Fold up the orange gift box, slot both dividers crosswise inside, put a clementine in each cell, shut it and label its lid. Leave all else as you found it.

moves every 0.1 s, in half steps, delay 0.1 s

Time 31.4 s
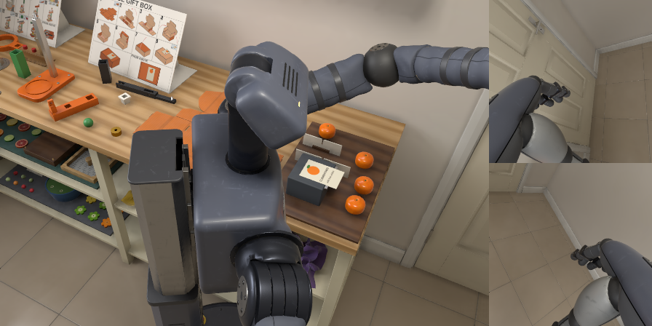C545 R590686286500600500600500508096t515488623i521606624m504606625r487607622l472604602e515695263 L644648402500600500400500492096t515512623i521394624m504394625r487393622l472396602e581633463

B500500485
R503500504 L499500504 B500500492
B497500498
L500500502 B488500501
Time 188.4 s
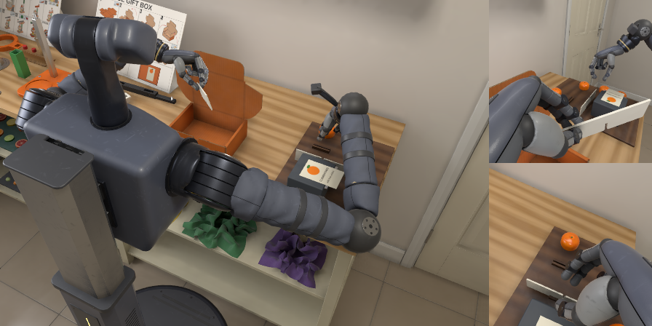C545 R564712496470595507544507589025t515526625i523567625m506567626r490541566l478540560e565694396 L471688523542570441410524465000t515462624i523449625m506448624r490457555l478458551e364702520

R582526493476498455500 L504478501529514532500
R548514497484498472500 L502486500519508520500
R514504500
hold
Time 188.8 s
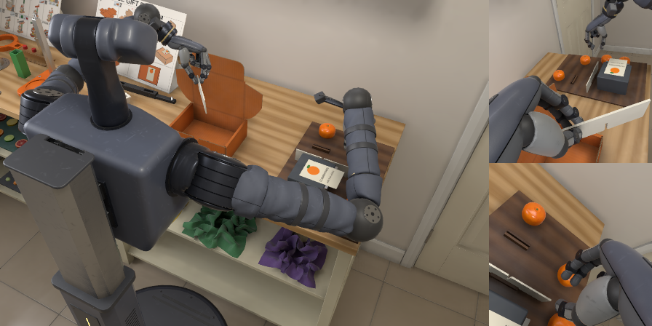C545 R582718494500599490545509589025t515526625i523567625m506567626r490541566l478540560e567691401 L471685524520587455403510477000t515462624i523449625m506448624r490457555l478458551e372690528

hold
L500500500
hold
hold
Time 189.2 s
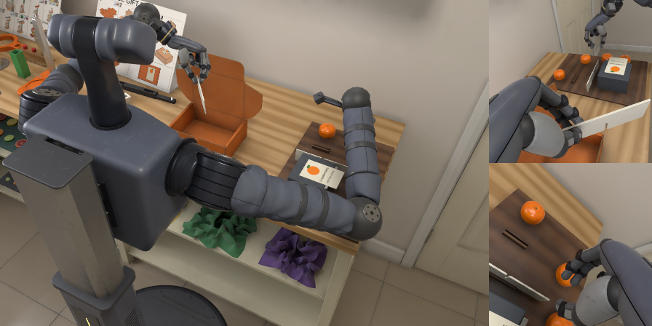C545 R582717494501599489545509589025t515526625i523567625m506567626r490541566l478540560e567691401 L470684524520587455403510477000t515462624i523449625m506448624r490457555l478458551e372690528

R500500500 L502500500
hold
hold
hold
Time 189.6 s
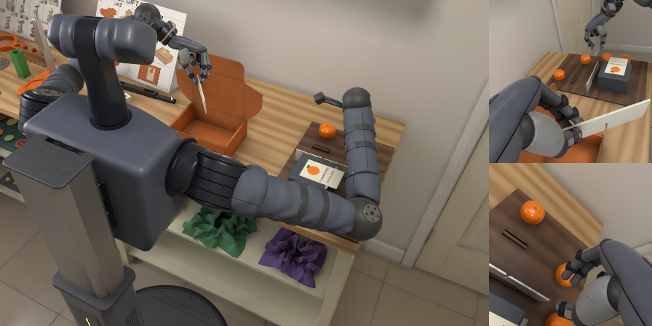C545 R582717494501599490545509589025t515526625i523567625m506567626r490541566l478540560e567691401 L471685524520587455403510477000t515462624i523449625m506448624r490457555l478458551e373690528

R500548500
R498592500
R498596498
R502578498
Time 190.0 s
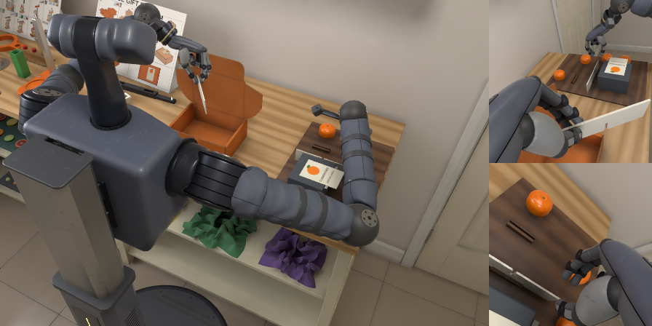C545 R582730494500599489545509589025t515526625i523567625m506567626r490541566l478540560e565695399 L471685524520587455403510477000t515462624i523449625m506448624r490457555l478458551e373690528

R500562500
R498546500
R498524500
hold
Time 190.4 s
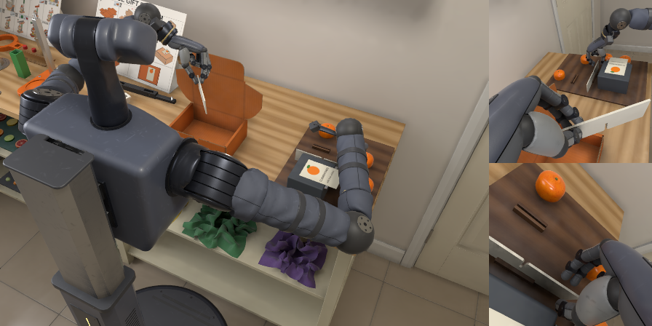C545 R582743494500599489545509589025t515526625i523567625m506567626r490541566l478540560e563699398 L471685524520587455403510477000t515462624i523449625m506448624r490457555l478458551e373690528

hold
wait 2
Li499506498m500506497
R502498500
hold
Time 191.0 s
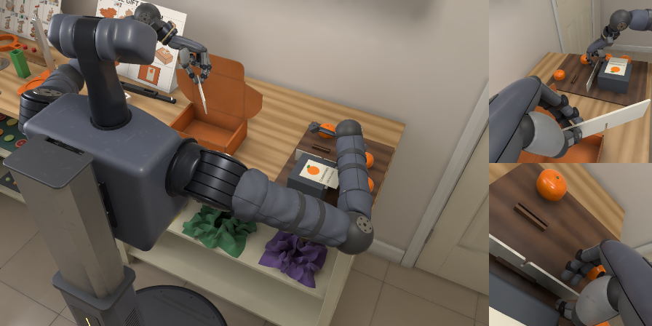C545 R582743494501599490545509589025t515526625i523567625m506567626r490541566l478540560e563699398 L471685524520587455403510477000t515462624i524448625m506448624r490457555l478458551e373690528

R500498500
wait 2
Rt500505500i500496500m500495500
Rt500506500i500495500m500494500
Rt500506500i500495500m500494500
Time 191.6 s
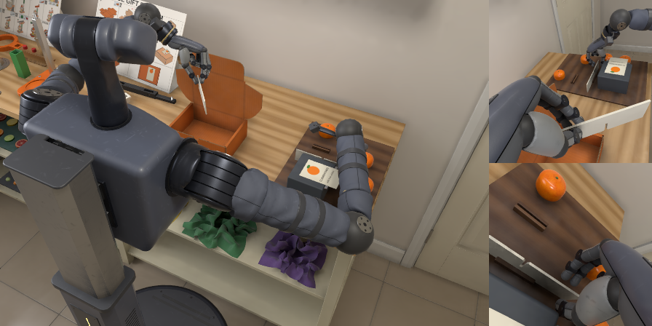C545 R582742494501599490545509589023t515527625i523566625m506565626r490541566l478540560e563699398 L471685524520587455403510477000t515462624i524448625m506448624r490457555l478458551e373690528

Rt500505500i500495500m500494500
Rt500505500i500495500m500494500
Rt500505500i500495500m500494500
Rt500505500i500495500m500494500
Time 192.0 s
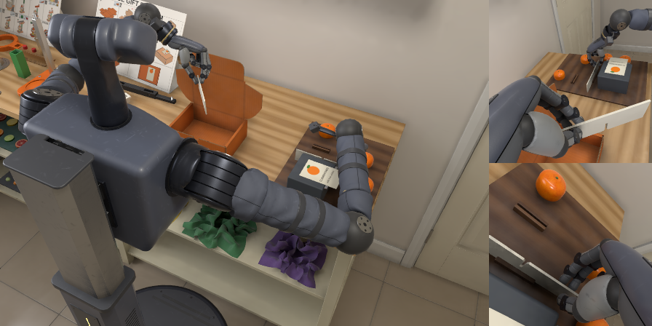C545 R582742494501599490545509589008t515535625i523559625m506557626r490541566l478540560e563699398 L471685524520587455403510477000t515462624i524448625m506448624r490457555l478458551e373690528

Rt500505500i500495500m500495500
Rt500501500i500494500m500499499
Rt501507498i500498499m500496498r500500499l500500499
Rt501514495i499496497m500493496r500500497l500500498
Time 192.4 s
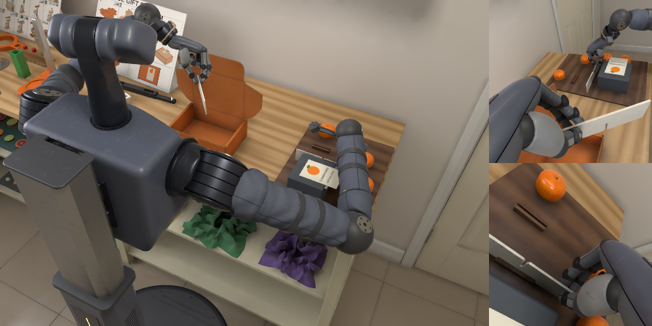C545 R582742494501599490545509589001t515537625i524553626m506553626r490541566l478540560e563699398 L471685524520587455403510477000t515462624i524448625m506448624r490457555l478458551e373690528

Rt502519492i498494496m499491495l501500497
Rr500500497
R500496498t502517493i498492497m499490495r500500497l501501498
R500476498r500500497l501500498 L502502498
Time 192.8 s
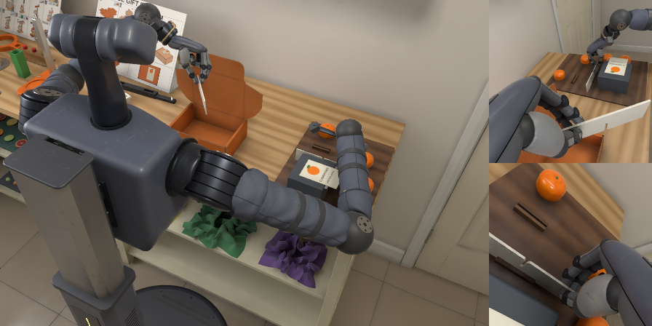C545 R582743494501599490545509589000t515540624i523553625m506553625r490541563l479540557e563699398 L471685524520587455403510477000t515462624i524448625m506448624r490457555l478458551e373690528

R500454500t502517494r500500497l500500498 L503502495
R498432500 L505502495
R494418501500498500500r500501497l500500498 L506502497t503488496
R471420506500490500500 L506504497
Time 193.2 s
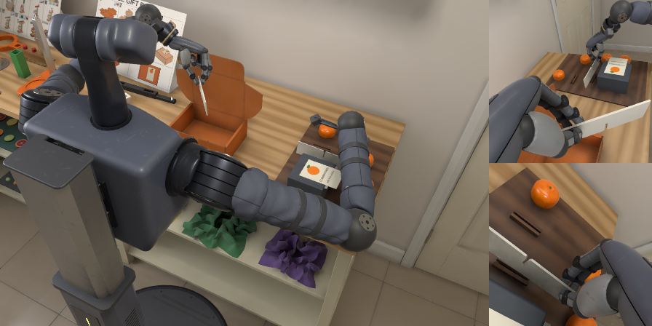C545 R582733494501599490545509589000t515540624i523553625m507552625r490540560l479540554e564696398 L472685523520587455403510477000t515462624i524448625m506448624r490457555l478458551e373690528

R443432512500482500500r500501498l500501498 L506504497
R417452515500476500500 L506502497
R403468517500472500500r500501498l500501499 L506502497
R400476520498470500500 L506502497
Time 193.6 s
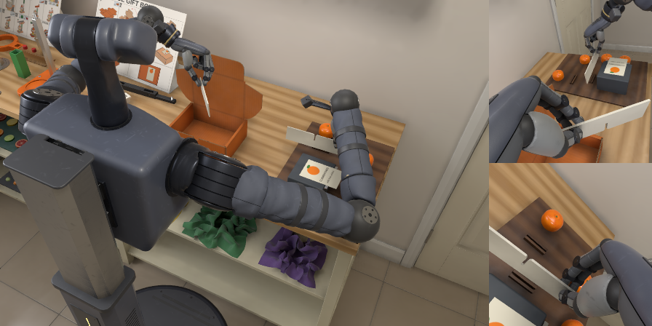C545 R570719496502599490534508594000t515540624i523553625m507552625r490541557l478541552e566694402 L473686523520587455403510477000t515462624i524448626m506449624r490457555l478458551e374691528

R400478520498468502500 L506502497
R400476520500468502500 L506504497
R400476520500470500500 L505504495
R400476520500470500500 L505502495
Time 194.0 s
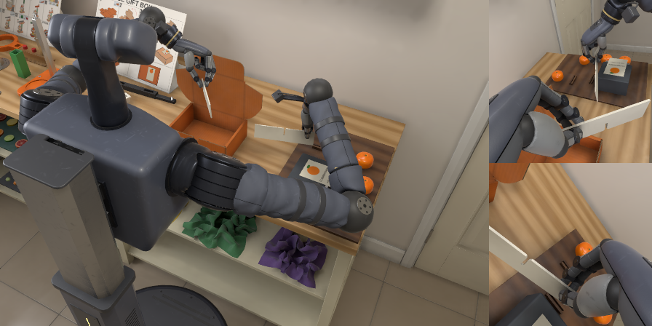C545 R548713501505599491511509599000t515540624i523553625m507552625r490542556l478541552e564696411 L474686522520587455403510477000t515462624i524448626m506449624r490457555l478458551e375691528

R400476520500470502500 L506502497
R400476520498468502500 L508502497
R400478520500470500500 L508504497
R400478520500472500500 L506504497
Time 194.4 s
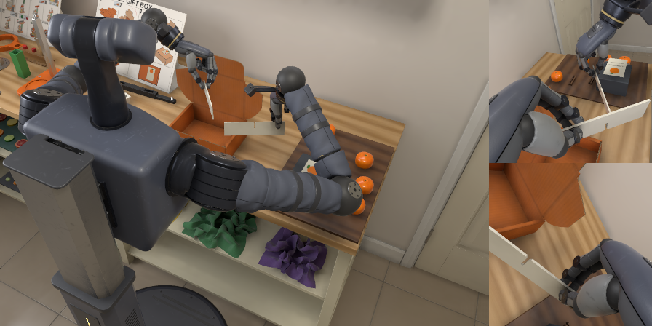C545 R526708505507599492487509599000t515540624i523553625m507552625r490542556l478541552e560697425 L476687521520587455403510477000t515462624i524448626m506449624r490457555l478458551e376691528

R400480524500474502500 L504502497
R402488534500484502500 L503502495
R410494539500494500500 L506502497
R447498525500498500500
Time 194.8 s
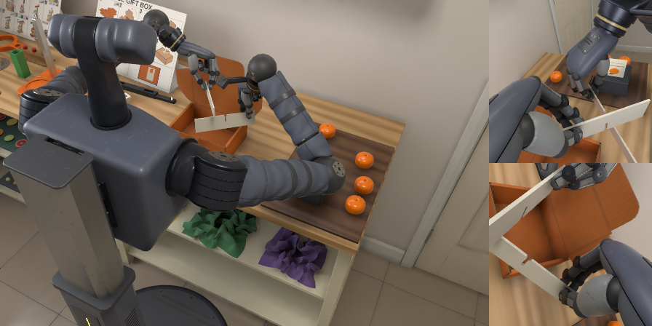C545 R504704511508599493470509595000t515540624i523553625m507552625r490542556l478541552e553697441 L477688520520587455403510477000t515462624i524448626m506449624r490457555l478458551e377692528

R483500508 L502500500
hold
hold
hold
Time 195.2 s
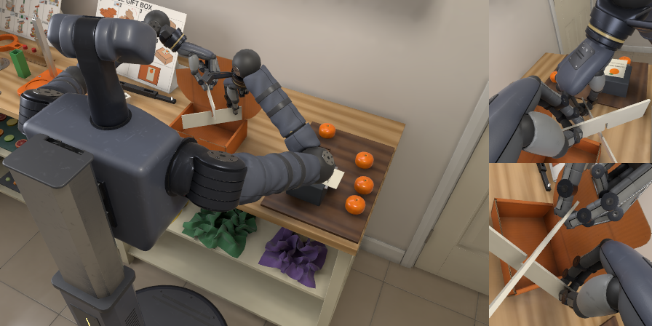C545 R497704514508599493469509595000t515540624i523553625m507552625r490542556l478541552e548696447 L478688520520587455403510477000t515462624i524448626m506449624r490457555l478458551e378692528

hold
L496500501
R500500500
L498498500
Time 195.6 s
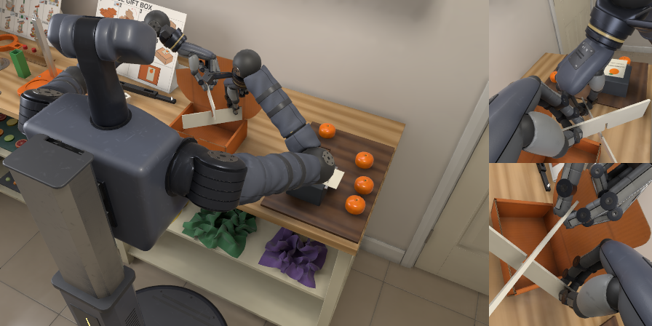C545 R497704514508599493469509595000t515540624i523553625m507552625r490542556l478541552e549697447 L477688520520587455403510477000t515462624i524448626m506449624r490457555l478458551e377692528

hold
hold
hold
R500500498506496503500 L502506498499496504500
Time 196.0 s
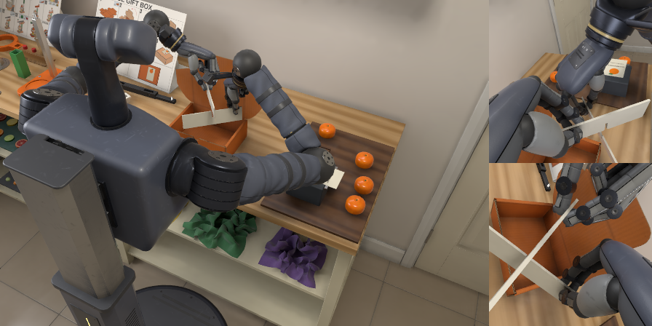C545 R497704514508599493469509595000t515540624i523553625m507552625r490542556l478541552e549697447 L477688521520587455403510477000t515462624i524448626m506449624r490457555l478458551e377692528

R499500496511494505500 L502514498497490508500
R501500496513494504500 L503516495497488508500e496492503
R502498498513492504500i499493497r499501500l500501499 L504514497499490506500
L502508500501494504500
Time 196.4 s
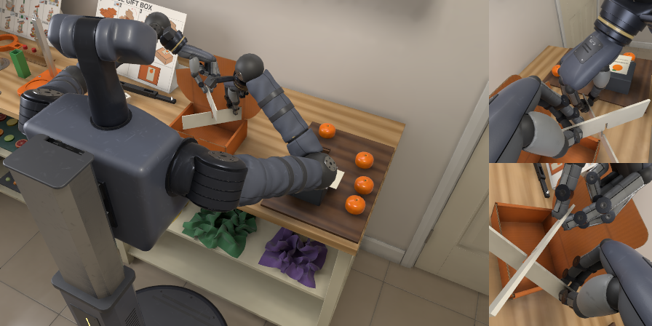C545 R497704514506600500465502594000t515540624i523553625m507552625r490542556l478541552e550699444 L477690520518587455404505471000t515462624i524448626m506449624r490457555l478458551e377691528

R500500500502498502500
hold
hold
R500500498
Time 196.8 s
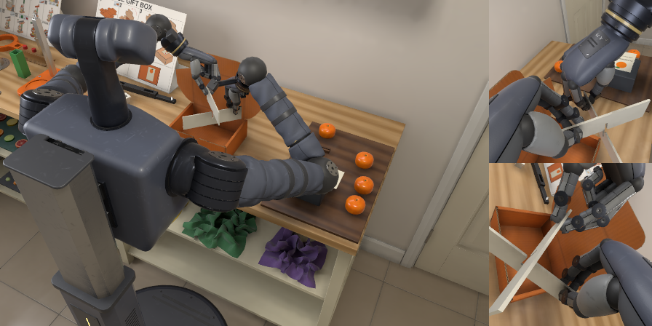C545 R497704514504600504463498593000t515540624i524553625m507552626r490543556l478542551e551700442 L478691520518588455405503468000t515462624i524448626m506449624r490457555l478458551e377691528

hold
hold
L502500498
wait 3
L498510502498498500500
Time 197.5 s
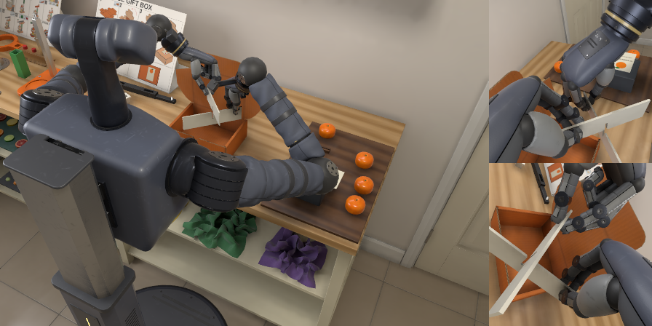C545 R497704514504600504463498593000t515540624i524553625m507552626r490543556l478542551e551700442 L478691520518588455405503468000t515462624i524448626m506449624r490457555l478458551e377691528

L499520504496498501500
L498524502
L498526500
L500526500
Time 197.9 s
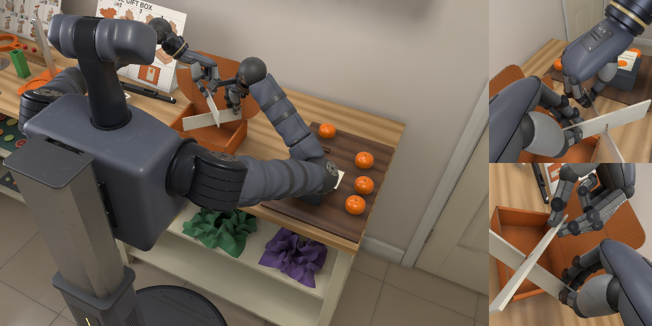C545 R497704514504600504463498593000t515540624i524553625m507552626r490543556l478542551e551700442 L478695520518587454405503468000t515462624i524448626m506448624r490457555l478458551e376693527

L500524498t502491497i498505498m500505497
L500518498t501497499i499502499m500502499
L500512500t500501500i500499500m500499500
L500510500t500502500i501497500m500498500
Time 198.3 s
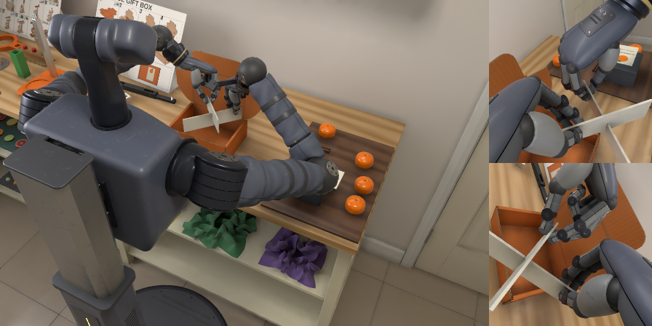C545 R497704514504600504463498593000t515540624i524553625m507552626r490543556l478542551e551700442 L478700520518587454405503468000t515463624i524449625m507448624r490457555l478458551e375695526

L500510500t500503500i500496500m500497500
L500510500t500504500i500495500m500496500
L500508500i500493500m500494501r500502504l500501504
Lt500501500m500495501l500501503
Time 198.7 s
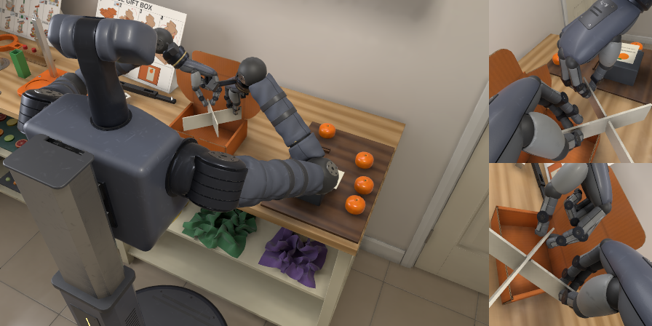C545 R497704514504600504463498593000t515540624i524553625m507552626r490543556l478542551e551700442 L478702520518587454405503468006t515466624i524444625m506445624r490457555l478458551e374696525

Lr500502507l501502505
Lm500498500r500501504l500500503
Lm500499500r500500504l500500503
L496496499t500504500i500496500m500496500r500500502l500500502
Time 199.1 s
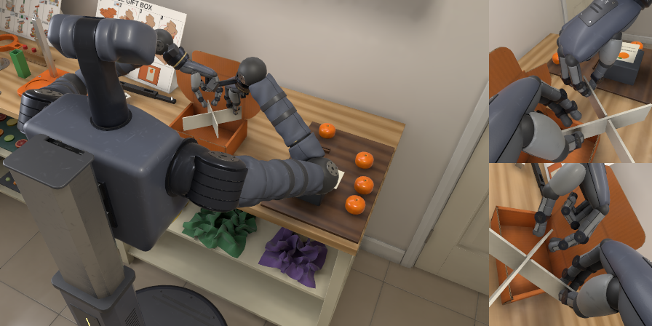C545 R497704514504600504463498593000t515540624i524553625m507552626r490543556l478542551e551700442 L478703520518587454405503468012t515467624i524439625m506440625r490459562l478460556e374696525

L473472494r500500502
L444448491t500505500i500496500m500496500r500500502l500500501
L419460499502498500500t500506500i500494500m500493500l501500501
R496502503500504500500 L409488510508496501500r500501501
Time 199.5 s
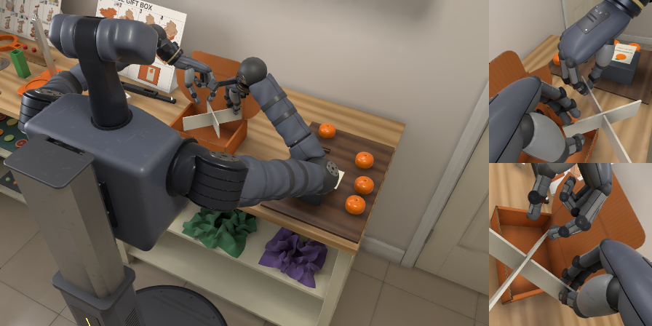C545 R497704514504600504463498593000t515540624i524553625m507552626r490543556l478542551e551700442 L472697519518587454405503467020t515471624i524435625m506436625r490459565l478460558e369694525

R492520515502522500500 L410514524517494504500
R488538530502542500500 L416528538525492507500l500501501
R485544536502550500500 L421534545529488508500
R483544537502550500500 L426538546531488508500
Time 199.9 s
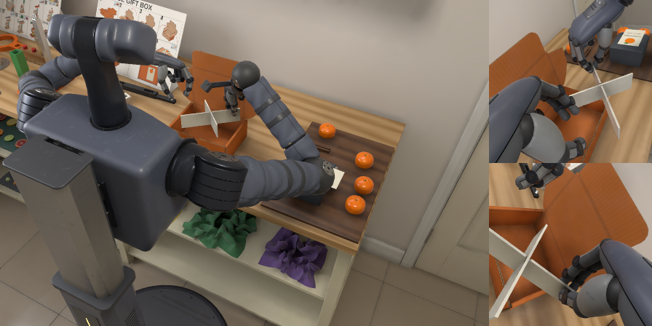C545 R495708517504600504479497598000t515540624i524553625m507552626r490543556l478542551e548702444 L452698525518592467407505463030t515475624i524430625m507430625r490460566l479461559e350690519

R485544534502550500500 L426540547531488506500
R485544534504552499500 L426538547531488506500
R485544534504552499500e452516533 L426538547533488508500
R486540532502546500500 L431536544531488508500
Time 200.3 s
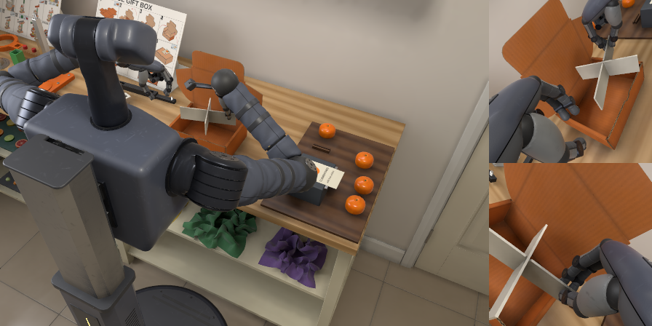C545 R492718526505600503518496598000t515540624i524553625m507552626r490543556l478542551e538707450 L435707536516598491411510456030t515476624i524430625m507430625r490460566l479461560e332684508

R491524519502528498500 L459522524519494504500
L487506508506498501500
R502500500500502500500
hold
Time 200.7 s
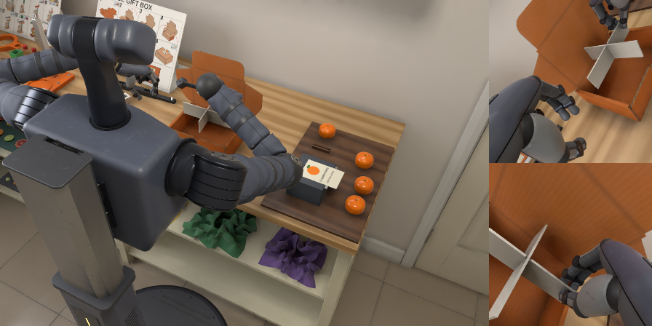C545 R490724530507600503539495592000t515540624i524553625m507552626r490543556l478542551e531709455 L425712543513599507413514453030t515476624i524430625m507430625r490460566l479461560e324676501

Rt502518493i498494498
hold
hold
L500502500
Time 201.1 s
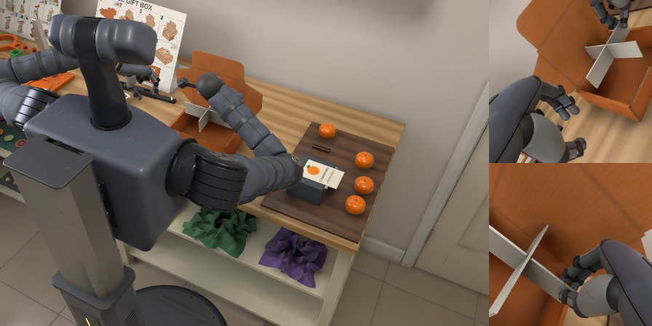C545 R490724530507600503540495592000t516540624i524554625m507552626r490543556l478542551e531709455 L425712543512599507413514453030t515476624i524430625m507430625r490460566l479461560e324676501

hold
L500500500
hold
hold
R502528500502496500500
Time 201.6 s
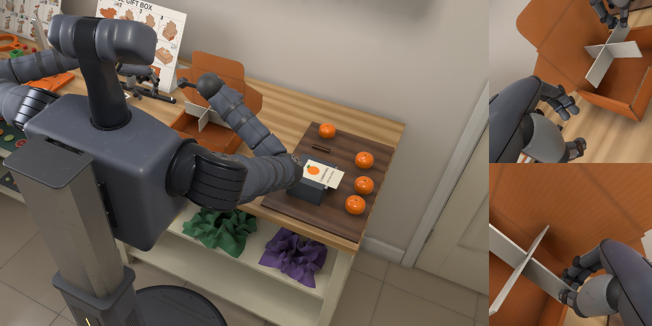C545 R490724530507600503540495592000t516540624i524554625m507552626r490543556l478542551e531709455 L425712543512599507413514453030t515476624i524430625m507430625r490460566l479461560e324677501

R504554499504492501500
R504560497504494501500
R502554498
R498550500
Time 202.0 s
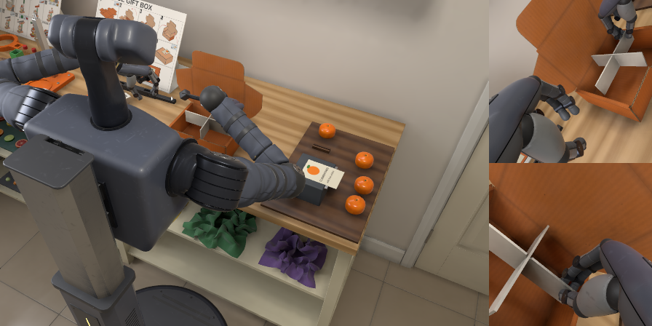C545 R490734530506600505536493593000t516540624i524554625m507552626r490543556l478542551e532713450 L426712543512599507413514453030t515476624i524430625m507430625r490460566l479461560e324677501

R498548500
R502538500
R502528498
R502514498
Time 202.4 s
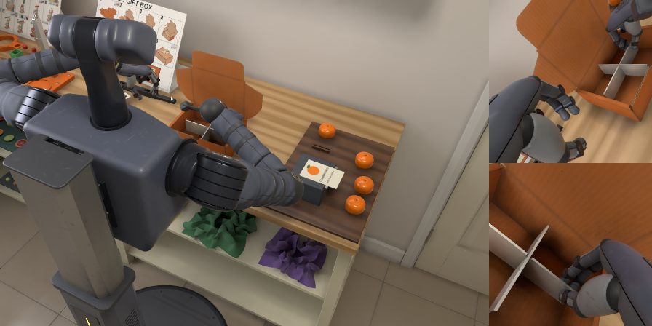C545 R490744530506600505536493593000t516540624i524554625m507552626r490543556l478542551e531717446 L425712543512599507413514453030t515476624i524430625m507430625r490460566l479461560e324677501

R500504500
hold
hold
Rt501513496i498494498m499493497
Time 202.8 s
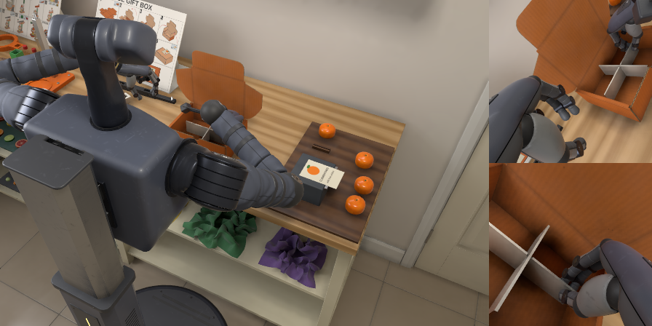C545 R490744530506600506536492593000t516540624i524554625m507552626r490543556l478542551e531718446 L425712543512599507413514453030t515476624i524430625m507430625r490460566l479461560e324677501

Rt500504499i499498500m500497499
Rt500499500i500501500m500501500
Rt500498500i501502500m500502500
Rt500497500i500504500m500503500
Rt500496500i500505500m500504500
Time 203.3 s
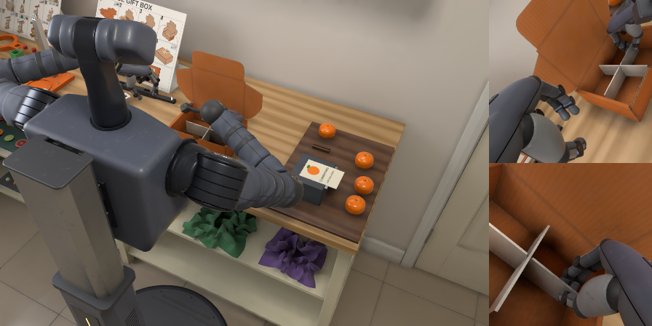C545 R490744530506600506536493593002t515538625i524555626m507554626r490543556l478542551e531718446 L425712543512599507413514453030t515476624i524430625m507430625r490460566l479461560e324677501

Rt500491500i500508500m500511500r500498503l501498503
Rt500493500r501497504l501497505
Rm500506500r500498506l500499503
Rr500499505l501499505
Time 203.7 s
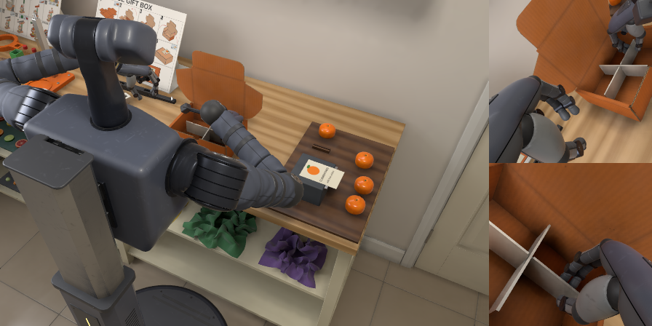C545 R490745530506600505536493593018t515531625i524563626m507564626r490541559l478540554e531718446 L425712543512599507413514453030t515476624i524430625m507430625r490460566l479461560e324677501

Rr500500504
Rr500500505l501499504
Rr500500505
Rr500501505l500500501
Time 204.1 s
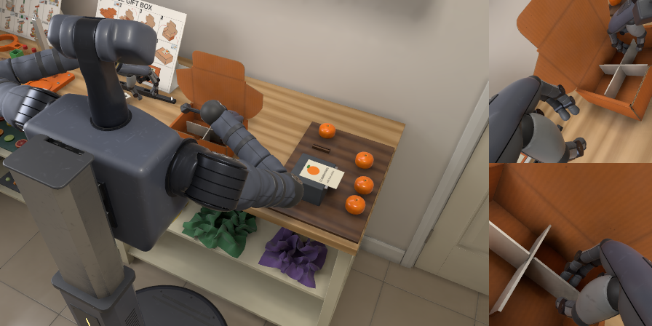C545 R490745530506600505536493593021t515529625i524564626m507565626r490540565l479539559e531718446 L425712543512599507413514453030t515476624i524430625m507430625r490460566l479461560e324677501

hold
hold
R500472500e507486509
R500444500t500497500i500503500m500503500e509476519
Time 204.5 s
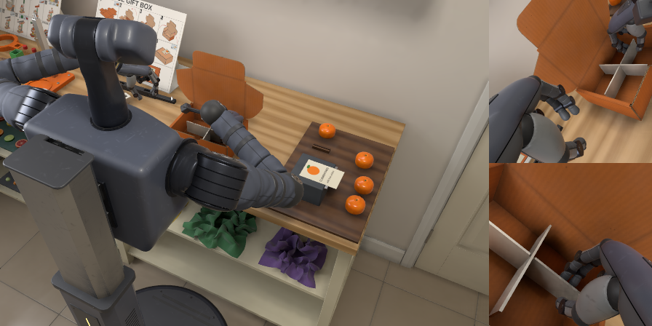C545 R490745530506600505536493593021t515529625i524564626m507565626r490541569l479539560e531718446 L425712543512599507413514453030t515476624i524430625m507430625r490460566l479461560e324677501

R500424500t500488500i500512500m500511500r500500499e506472525
R503418495500496498500t500497500i500503500m500502500r500500498e509470525
R528424480499482494500t500492500i499507500m500507500r500500498e538466499
R554438464499466490500t500487499i499513499m500513499r500500498
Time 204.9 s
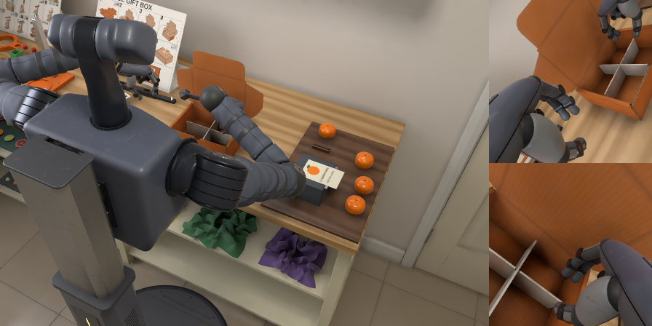C545 R491730530506600506535492593035t515522625i524572626m507572626r490541569l479539560e533712450 L425712543512599507413514453030t515476624i524430625m507430625r490460566l479461560e324676501

R575456455500454488500t500480499i500520499m500520499
R587474456500450486500t500485500
R595488473498452486500
R598498495498456486500t500497500i500502500r500500499
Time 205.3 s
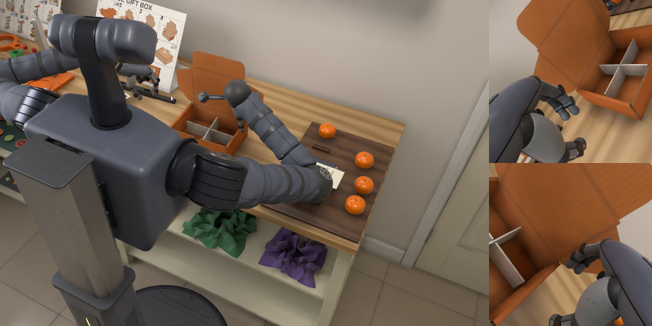C545 R506719521514599509503491599070t515505624i524589625m507589625r490541567l479539560e550704438 L426712543512599507413514453030t515476624i524430625m507430625r490460566l479461560e324676501

R599506515500462488500
R599512527501466490500
R597514533499468492500
R598514535499470492500
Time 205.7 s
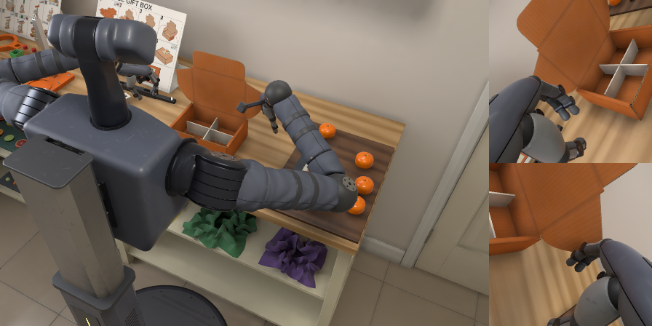C545 R528720523520597513473493596074t515502624i524591625m507591625r490541566l479539560e560698425 L425712543512599507413514453030t515476624i524430625m507430625r490460566l479461560e324676501

R598514535501472490500
R595514533501472490500
R595516533501470490500
R596514535501470490500
